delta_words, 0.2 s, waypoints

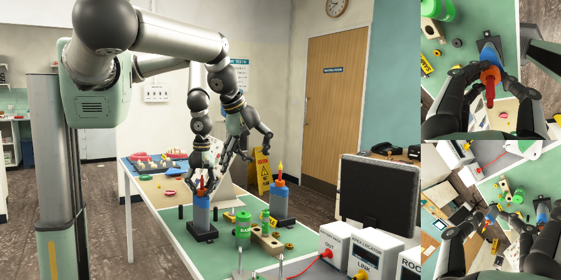R 131 180 800, 43 87 24, -90 44 2, 27, tips 0 -23 145, 23 103 129, 0 22 147, -23 102 129. L -29 357 1001, 1 100 1, -99 1 -13, 32, tips 0 25 145, 23 -10 147, 0 -25 146, -23 -8 147. Base. Camera 525, 0 17 98, 100 0 0

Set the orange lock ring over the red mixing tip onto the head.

R right 0 tipaway 0 close 1t500500500i500499500m500500500r500499500 L down 1 tipaway 0 close 15t500497499i500502499m500502499r500502499 B500500500
